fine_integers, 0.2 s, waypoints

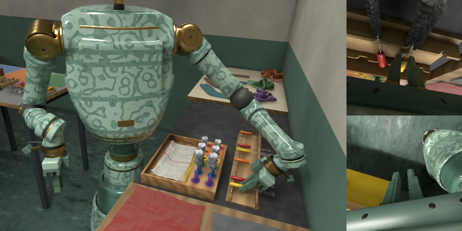R 247 -237 46, 13 -1 -99, -99 9 -13, 15. L 365 388 31, -33 -49 -81, 83 -55 0, 13. Base. Camera 987 -77 646, -86 26 -43, 27 96 5
24702,-23728,4616,-20594,22495,-1537,1490,36473,38765,3090,24123,12923,-7894,1278,0,0,0

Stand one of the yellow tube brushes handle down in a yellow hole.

24676,-23712,4582,-20590,22490,-1541,1490,36462,38679,4352,24123,12922,-7886,914,1,-5,-6
